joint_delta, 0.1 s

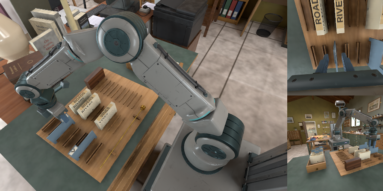R joints 0 47 28 83 -25 56 -55, 630 178 107, 1 0 -100, -100 1 -1, 36. Torso joints 566. Base. Camera 156 260 697, 32 -50 -81, -86 -52 -2

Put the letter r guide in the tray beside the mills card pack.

R499501499503499495501500 B500500500
